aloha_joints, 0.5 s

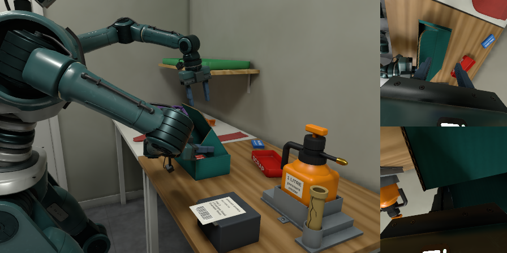R joints 61 22 -110 96 -25 -83 115, 544 -60 108, 99 -1 -17, 1 100 1, 2. L joints 110 16 -113 79 102 -72 -30, 562 66 260, 21 1 -98, 98 2 21, 57. Torso joints 409. Base. Camera 129 -842 442, 38 88 -28, 92 -40 0
[1.914, 0.288, -1.968, 1.371, 1.774, -1.253, -0.529, 0.52, 1.069, 0.377, -1.915, 1.675, -0.441, -1.455, 2.000, 0.02, 0.409, 0.000, 0.000, 0.000]

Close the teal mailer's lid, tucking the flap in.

[1.909, 0.314, -1.977, 1.446, 1.746, -1.226, -0.485, 0.52, 1.068, 0.376, -1.915, 1.674, -0.446, -1.457, 2.003, 0.00, 0.409, 0.000, 0.000, 0.000]
